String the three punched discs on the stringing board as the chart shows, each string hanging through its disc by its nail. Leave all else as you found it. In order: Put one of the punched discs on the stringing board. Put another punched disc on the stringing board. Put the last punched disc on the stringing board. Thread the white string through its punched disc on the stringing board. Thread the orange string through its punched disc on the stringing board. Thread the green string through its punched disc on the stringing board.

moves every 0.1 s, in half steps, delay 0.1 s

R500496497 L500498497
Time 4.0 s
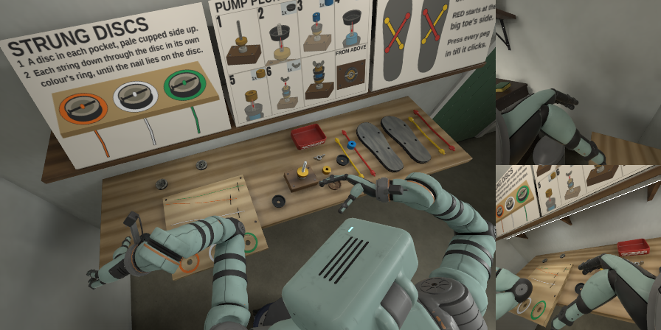C557 R547652321417544464469518593081t513490603i518589604m503589605e650672298 L408639278442567545562501579081t513510603i518411604m503411605e473674301

R500492497 L500494497
R498484496e507474493 L500484494e505490494
R500472494503500500500e513452485 L500472494503500500500e511480485
R501462493e510444480 L500464492e516474476
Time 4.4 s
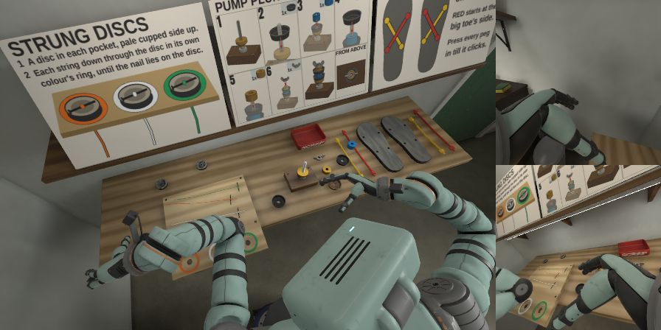C557 R547650321417544465469518593081t513490603i518589604m503589605e651669298 L408637278442567546562500579081t513510603i518411604m503411605e473673301

R501456493e509438481 L500458492e518468474
R500448497e506432484 L498450496e519460476
R499446499e504434487 L499448499e514456478
R499450499e502440489 L500450500e514458478
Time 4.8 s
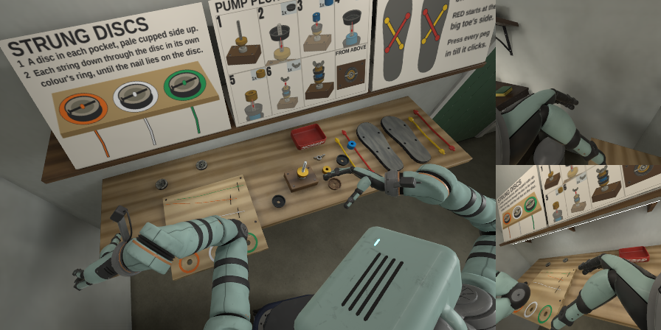C557 R547639320417544465469517594081t513490603i518589604m503589605e653655294 L408627277442567546562500579081t513510603i518411604m503411605e476664296

R500456497e501446487 L499456499e516464477
R500458497e501450487 L500458497e514466475
R500458497e499450489 L500458497e509466475
R499456499e499450489 L499458499e504468477
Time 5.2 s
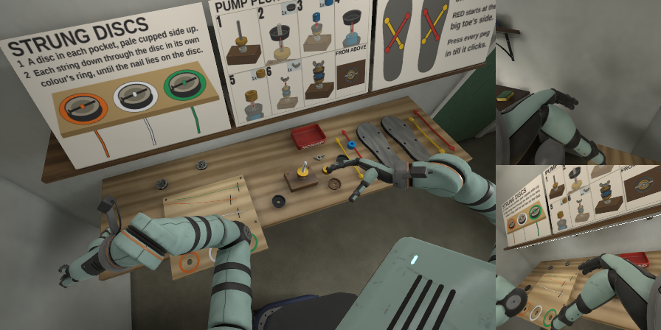C557 R547629320417544465469517594081t513490603i518589604m503589605e653642291 L408617277442567546562500579081t513510603i518411604m503411605e478654291

R499456499e498450490 L499458499e502468477
R499460499e499452489 L499460499e500468476
R499460499e498452490 L499460499e499468477
R499458499e500452492 L499458499e497466479
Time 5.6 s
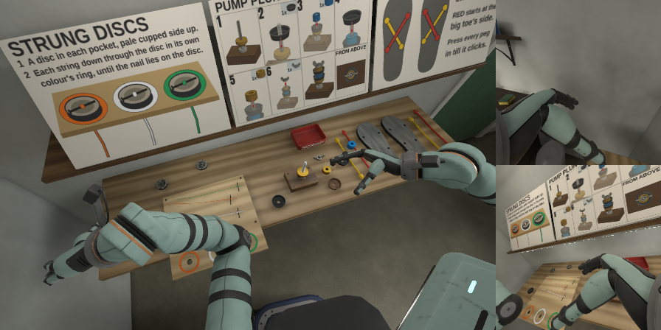C557 R547620320417544465469517594081t513490603i518589604m503589605e653630288 L408608277442567546562500579081t513510603i518411604m503411605e479646286

R500458500e498452493 L499458499e499466480
R499458499e498454493 L499460499e500466482
R499458499e498454493 L499458499e503462484
R500460497e498456493 L499460499e506462484
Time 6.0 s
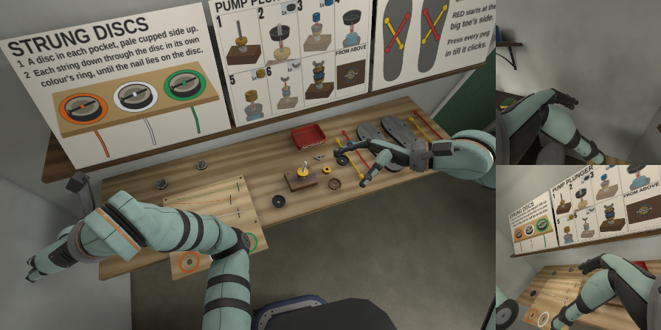C557 R547611320417544465469517594081t513490603i518589604m503589605e653619286 L408599277442567546562500579081t513510603i518411604m503411605e478638282

R500458497e498454493 L499458499e503462484
R499458499e497452495 L500458497e496466483
R499458499500500500500e498452496 L499460499e492468482
R499464499e498454496 L497464500e496468483
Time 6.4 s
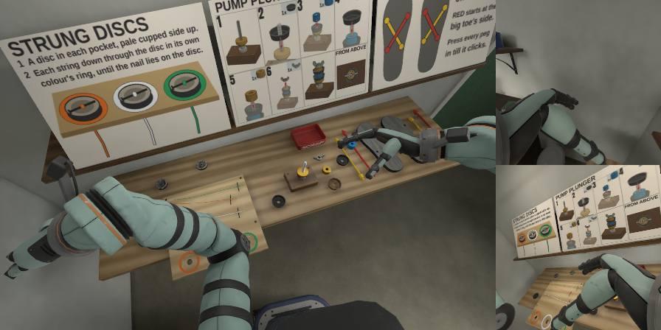C557 R547603320417544465469517594081t513490603i518589604m503589605e653609284 L408590277442567546562500579081t513510603i518411604m503411605e478630279

R499472499e498460493 L499470499499500499500e505472483
R499480499499500499500e498470496 L499480499e506480487
Re500482500
hold
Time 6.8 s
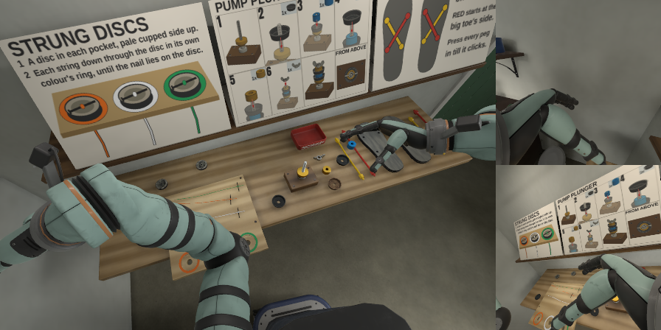C557 R547598321417544464469518593081t513490603i518589604m503589605e653600283 L408585278442567545562500579081t513510603i518411604m503411605e478623275

hold
hold
R500494497
hold
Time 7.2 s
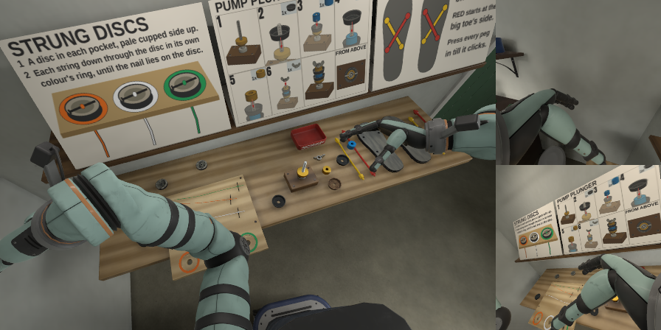C557 R547598321417544464469518593081t513490603i518589604m503589605e653599283 L408585278442568545562500579081t513510603i518411604m503411605e478623275

Lm500503500
L500496497i498500500m500520498
Li496500500m500543483
Li496500500m502546463
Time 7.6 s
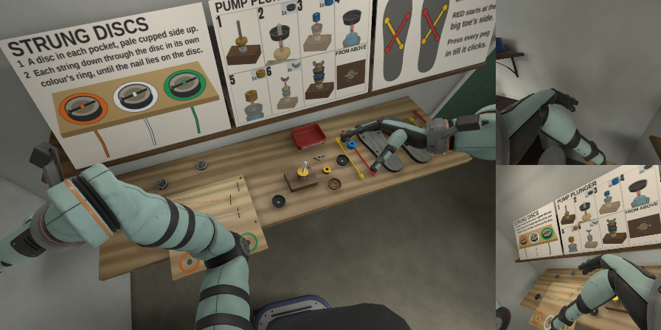C557 R547598321417544464469518593081t513490603i518589604m503589605e653599283 L408585278442567545562500579075t513510603i516411604m503434601e478623275

Li497500500m502528464
Lm502510478
Lm500502493
Lm500501495
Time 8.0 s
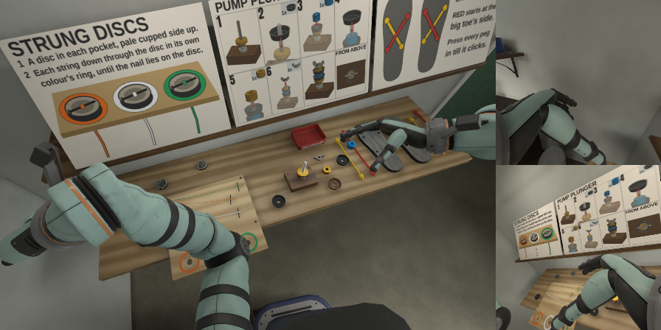C557 R547598321417544464469518593081t513490603i518589604m503589605e653599283 L408585278442568545562500579061t513510603i513411604m505463566e478623275

L500500497t500499500i500501500
L500520494500502500500t500493501i500506501e496526483
L500546492501504501500t500491501i500509501e491556462
L499570489501506501500t500492501i500508501e490578442
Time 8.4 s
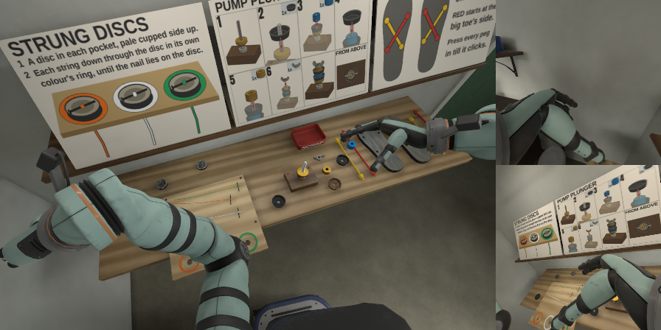C557 R547598321417544464469518593081t513490603i518589604m503589605e653599283 L408590277442567546563500578052t513504604i513417605m505463562e478629271

L501588484500506500500t500494500i500506500e490590424
L501594484500506500500t500497501i500504501e492590410
L501594484503508500500t500487501i500513501m500500498e493584400
L502594483503508500500t500499500i499500500m500500501e496574394
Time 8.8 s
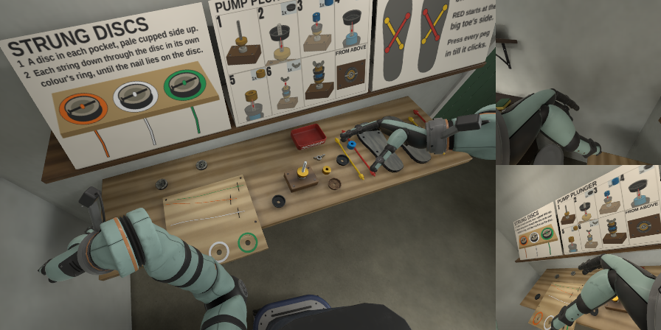C557 R547598321418544464469518593081t513490603i518589604m503589605e653599283 L409611275443566550567501575040t513497605i513426606m505463562e476649251

L503594484500508500500t500501499i500497499m500500501e497564387
L503594484501508499500m500500501e502550387
L502594483501508499500e511538389
L503594484500508500500e516528393
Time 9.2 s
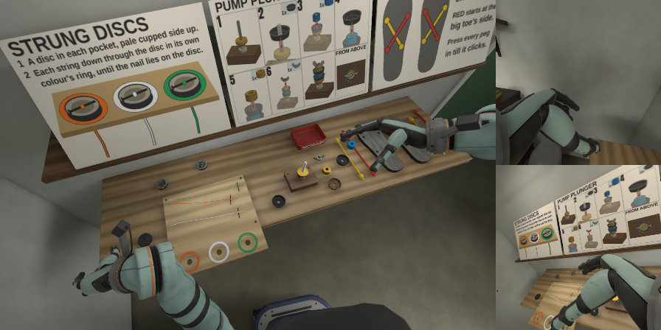C557 R547598321418544464469518593081t513490603i518589604m503589605e653599283 L410631272446565553570501571041t513497604i513424605m505463563e477660231

L502594486501508499500e514518397
L502594486501506499500e510510402
L503594484501506501500e505502408
L503592484501508501500e503498416
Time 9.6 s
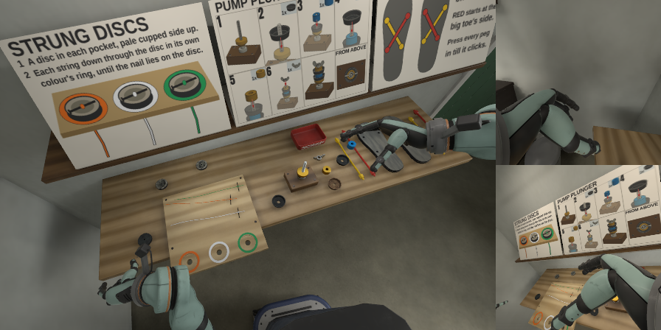C557 R547598321418544464469518593081t513490603i518589604m503589605e653599283 L411652269448565556573501568042t513498604i513423605m505463563e480664208

L501586484501508499500e501494431
L501568487501506499500e496494451
L502548491
L500524494500502500500
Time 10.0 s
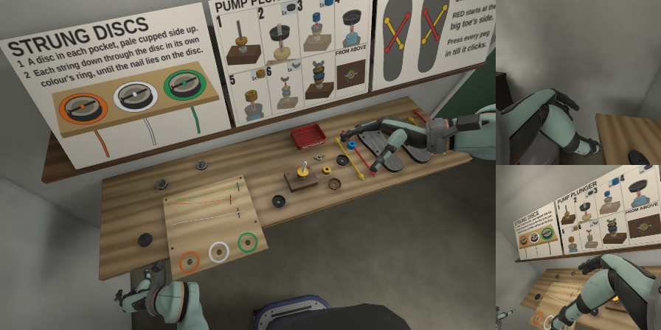C557 R547598321418544464469518593081t513490603i518589604m503589605e653599283 L411670267450564558576501564042t513498604i513423605m505463563e480663192

L500506497
hold
hold
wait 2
L499496499
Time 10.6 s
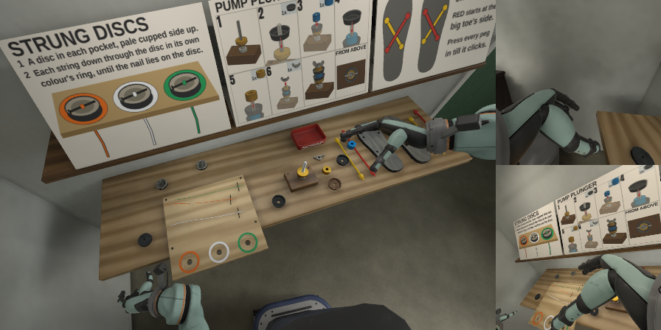C557 R547598321417544464469518593081t513490603i518589604m503589605e653599283 L411672266451564559577501564042t513498604i513423605m505463563e480663190

L499494499
hold
hold
L500498497
R497496497497500503500
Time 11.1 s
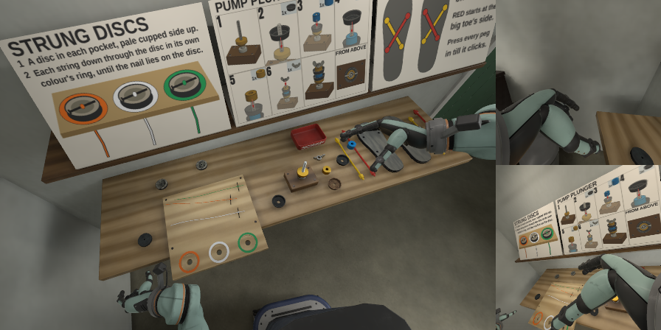C557 R547598321417544464469518593081t513490603i518589604m503589605e653599283 L411672267451564559577501564042t513498604i513423605m505463563e480663190

R493494493491502510500
R485488489480504519500e494516500
R479482487465506530500e493524499
R478476486450506541500e491538498
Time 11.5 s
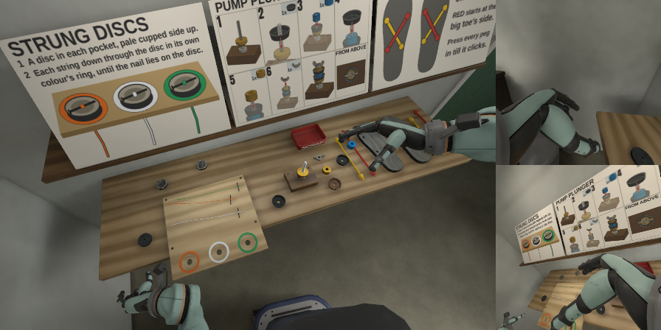C557 R545596320414534462469523592081t513490603i518589604m503589605e653601283 L411672266451564559577501564042t513498604i513423605m505463563e480663190

R479470487435508552500e488550495
R484464494420508562500e481562491
R493458505406508569500e479568484
R507458517394506576500e478574477
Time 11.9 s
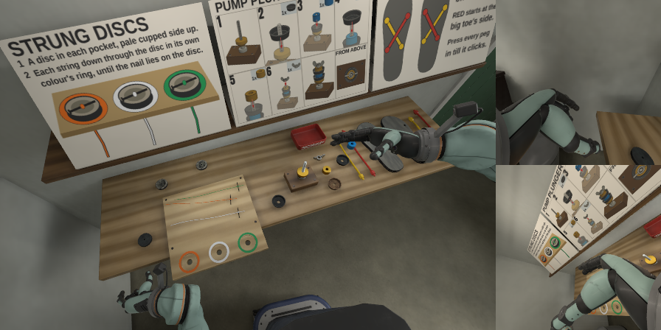C557 R541589318409480464459553574081t513490603i518589604m503590605e650612282 L411672266451564559577501564042t513498604i513423605m505463563e480663190

R524468530381504584500e474582469
R544482547372500592500e472588459
R563504562365494599500
R577532570363490608500
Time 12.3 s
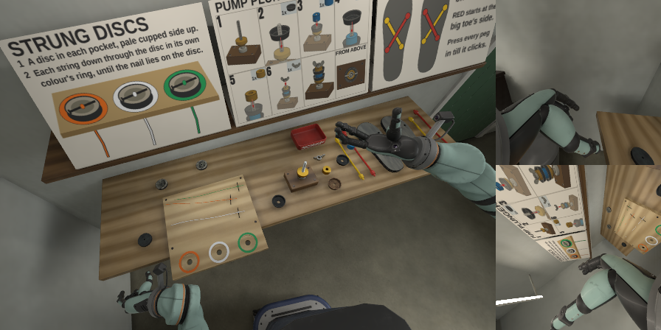C557 R547580327442420517422560518081t513490603i518589604m503590605e645629275 L411672266451564559577501564042t513498604i513423605m505463563e480663190

R587562568363490616500
R590594559366490625500e456578420
R589620545374492629500
R584638527382498634500e450562412
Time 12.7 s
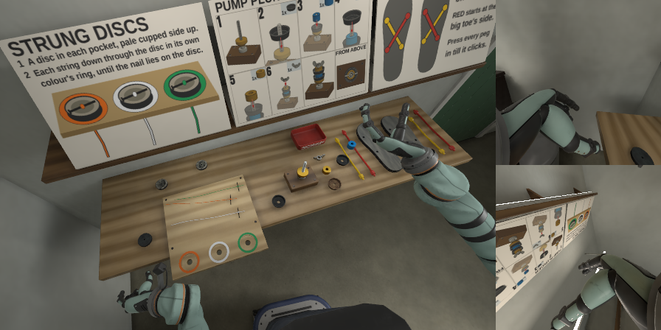C557 R567595345497459591404474485081t513490603i518589604m503590605e637647260 L411672266451564559577501564042t513498604i513423605m505463563e480663190

R574650507392504635500e447554412
R565652488404512634500e447544412
R554648470413520626500e449534416
R542638457423526616500e450524420
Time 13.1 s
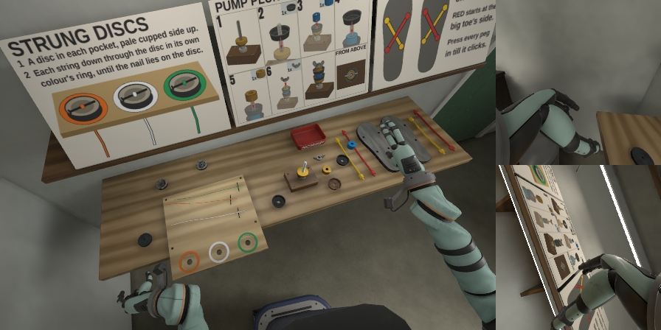C557 R584631348494544590472413541081t513490603i518589604m503590605e627658240 L411672266451564559577501564042t513498604i513423605m505463563e480663190

R530622449433530604500e452516427
R523606445444532592500e456510436
R518590447452532578500e462506447
R513570453459528563500e468504458
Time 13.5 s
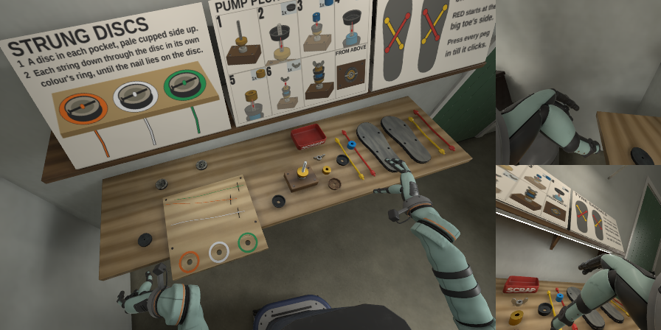C557 R591662336458568560550462578081t513490603i518589604m503590605e616662221 L411672266451564559577501564042t513498604i513423605m505463563e480663190

R506552460470522548500e474502469
R504536471479516532500e482500478
R502520483487510518500e488498489
R501504493495504506500e496500496
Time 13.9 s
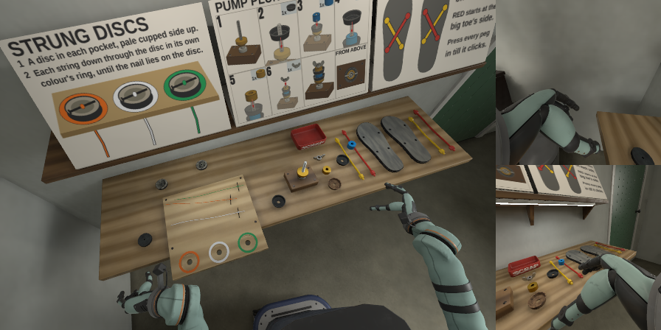C557 R592673328445564553568498573081t513490603i518589604m503590605e612662215 L411672266451564559577501564042t513498604i513423605m505463563e480663190

hold
R500498500
hold
hold
hold
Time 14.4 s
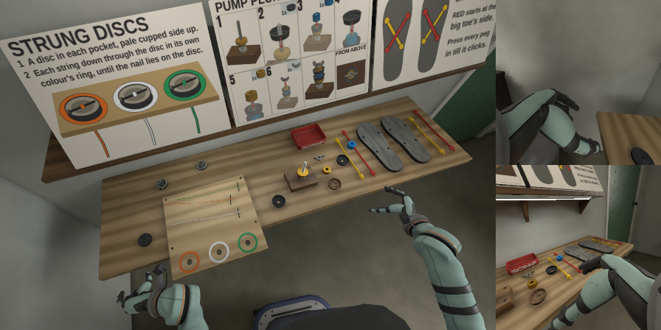C557 R592674327444564553569500573081t513490603i518589604m503590605e612662215 L411672266451564559577501564042t513498604i513423605m505463563e480663190

R500496500
R501494499
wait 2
R500498500
B508498492
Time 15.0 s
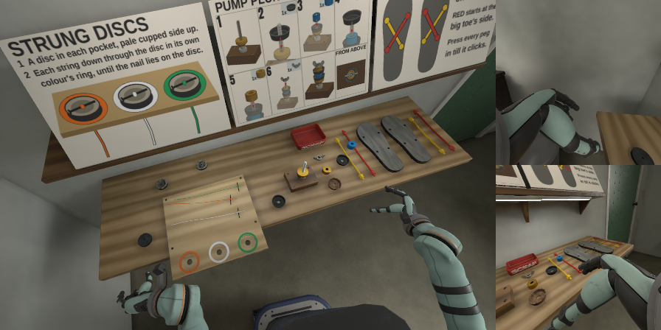C557 R592673327444564553569500573081t513490603i518589604m503590605e612662215 L411672266451564559577501564042t513498604i513423605m505463563e480663190

B523494477
B536491464
B542489459
B539490462
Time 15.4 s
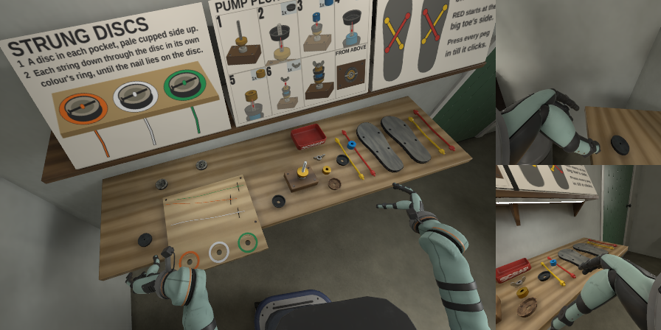C557 R600672331448564557573499568081t513490603i518589604m503590605e613662221 L415671282455564562581500559042t513498604i513423605m505463563e480663204

B529493472
B513497487
hold
hold
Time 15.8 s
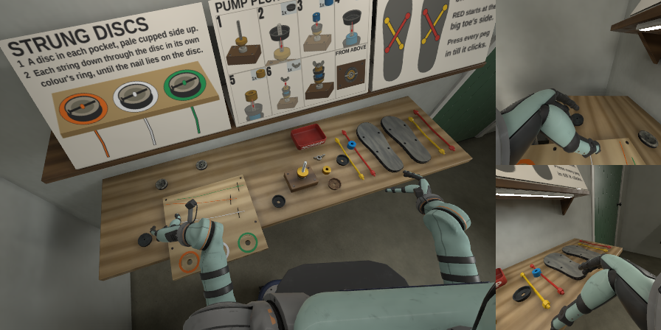C557 R611675343453565560579500562081t513490603i518589604m503590605e614662226 L423672309460565565585501552042t513498604i513423605m505463563e480663221

hold
hold
hold
hold
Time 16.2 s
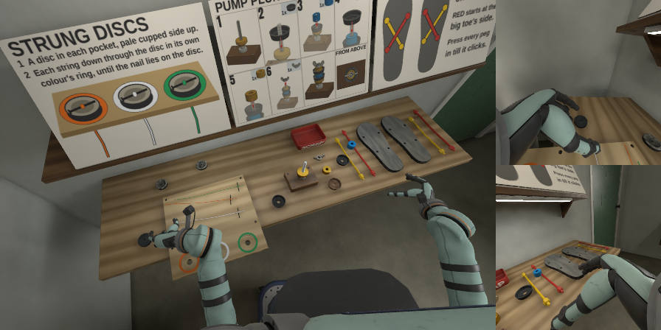C557 R610673340453564561579499562081t513490603i518589604m503590605e614662227 L423672306460564566586500552042t513498604i513423605m505463563e480663221

hold
hold
hold
E502502
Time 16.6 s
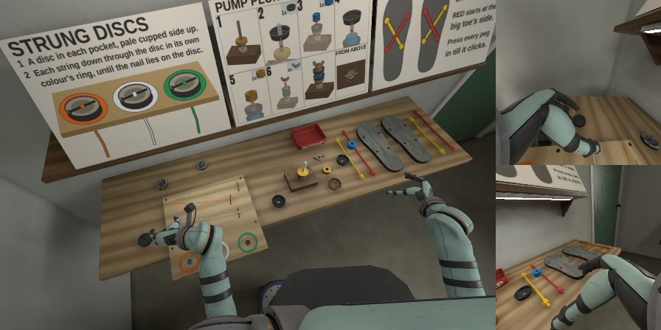C557 R611673340453564561579500562081t513490603i518589604m503590605e614662227 L423672307460564565585501552042t513498604i513423605m505463563e480663221

E514517
E533540
E547557
E544554
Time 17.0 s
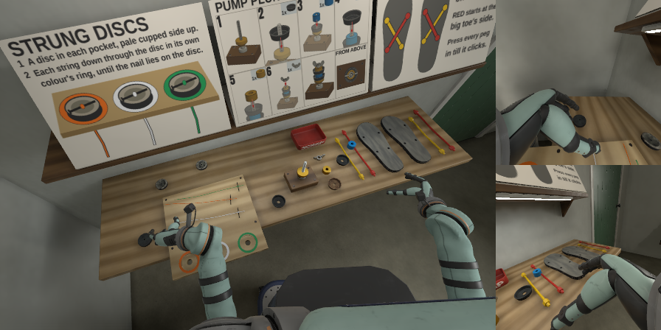C557 R611673341453564560579500562081t513490603i518589604m503590605e614662227 L423672307460564565585501552042t513498604i513423605m505463563e480663221

hold
hold
hold
hold
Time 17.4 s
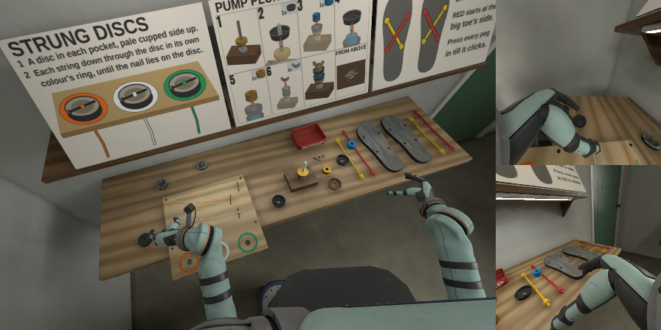C557 R611673340453564560579500562081t513490603i518589604m503590605e614662227 L423672307460564565585501552042t513498604i513423605m505463563e480663221

hold
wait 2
L487506521500506500500
L474516545500512500500
L463522562500516500500
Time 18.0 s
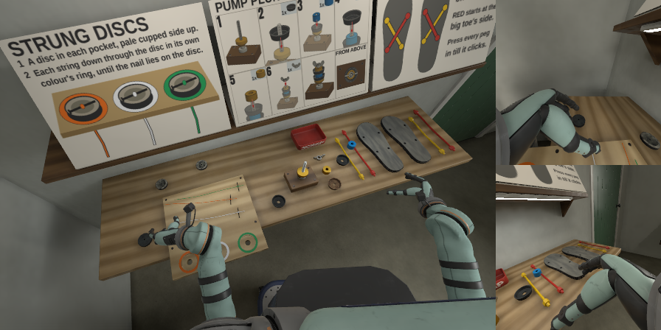C557 R611673340453564561579500562081t513490603i518589604m503590605e614662227 L422673309461564566586501550042t513498604i513423605m505463563e479663223

L456526572500520500500e432494539
L454526576500522500500e425488540
L454526576500522500500e430484546
L454526576501522499500e433480549
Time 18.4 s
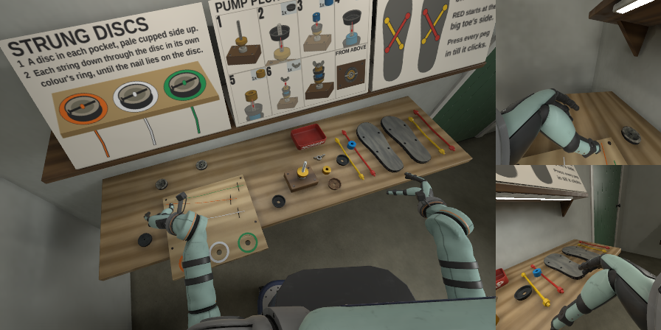C557 R611673340453564560579500562081t513490603i518589604m503590605e614662227 L413679324471564571593501538042t513498604i513423605m505463563e465662231

L457526576501520499500e439476552
L461526572500518500500e450474555
L468528562499514499500e463476553
L480522545499508499500
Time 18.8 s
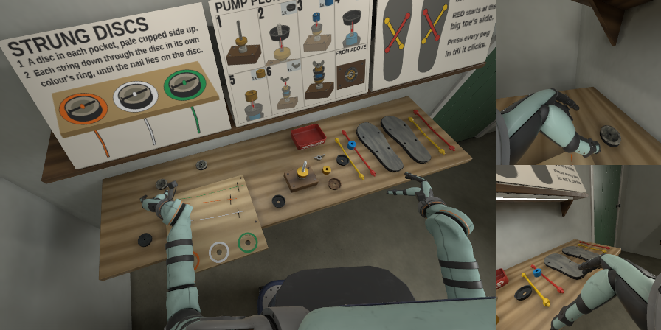C557 R610673340453564560579500562081t513490603i518589604m503590605e614662227 L403686341482564575597501524042t513498604i513423605m505463563e452657243

L491514528500504500500
L497506514
L499500504
hold
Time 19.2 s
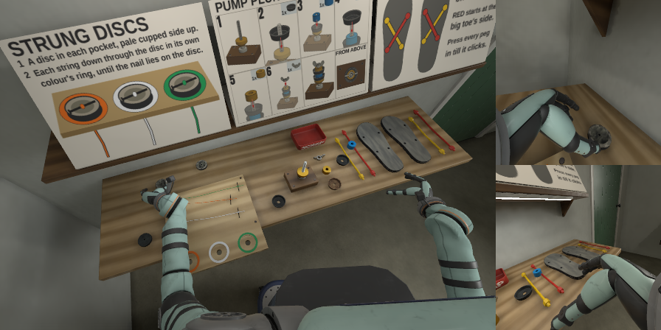C557 R610673341453564560579500562081t513490603i518589604m503590605e614662227 L400691349485564575598500520042t513498604i513423605m505463563e449655250

L501496499
hold
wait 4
L503496497
hold
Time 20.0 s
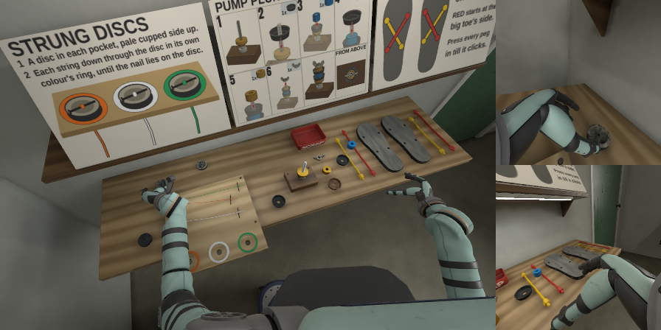C557 R610673341453564560579500562081t513490603i518589604m503590605e614662227 L400691349485564575598500520042t513498604i513423605m505463563e449655250

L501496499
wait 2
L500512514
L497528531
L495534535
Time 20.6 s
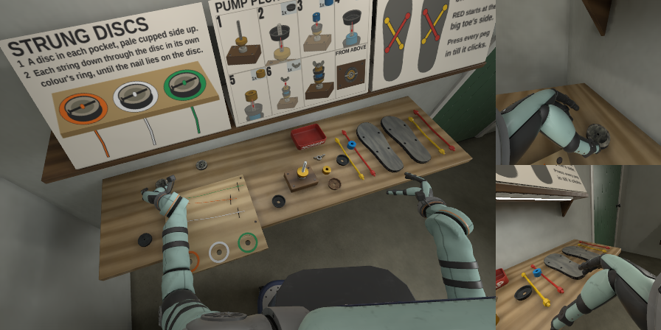C557 R611673340453564560579500562081t513490603i518589604m503590605e614662227 L400693351485564575598500520042t513498604i513423605m505463563e450654255

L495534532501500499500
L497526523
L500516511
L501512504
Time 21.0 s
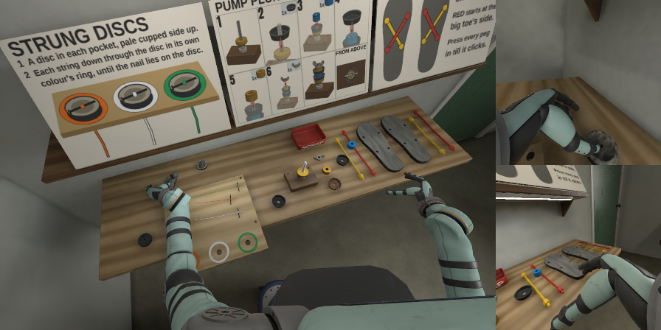C557 R610673341453564560579500562081t513490603i518589604m503590605e614662227 L398700358485564576598499520042t515498604i513423605m505463563e451652262

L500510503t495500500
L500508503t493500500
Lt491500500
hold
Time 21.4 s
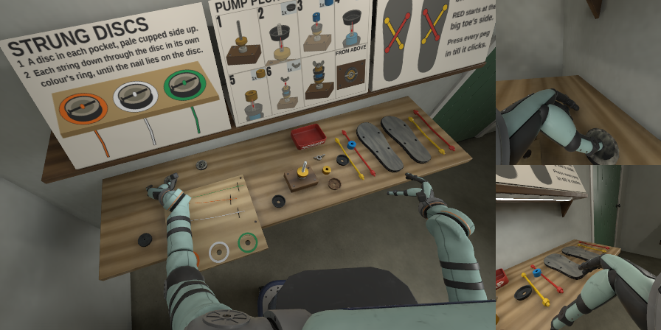C557 R611673340453564561579500562081t513490603i518589604m503590605e614662227 L398701358486563576598498519042t519498604i513423605m505463563e451651264

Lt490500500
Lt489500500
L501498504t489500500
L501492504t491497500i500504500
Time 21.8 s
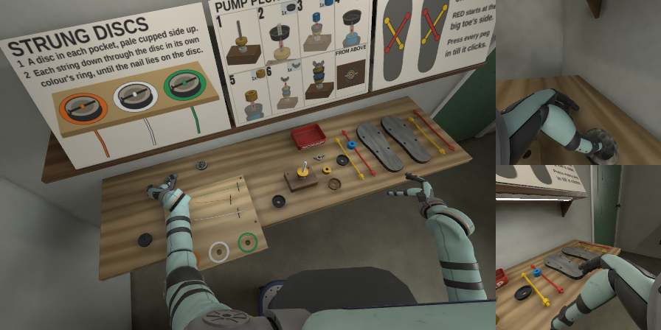C557 R611673340453564561579500562081t513490603i518589604m503590605e614662227 L398701358486563576598498519042t518498605i513423605m505463563e450651264

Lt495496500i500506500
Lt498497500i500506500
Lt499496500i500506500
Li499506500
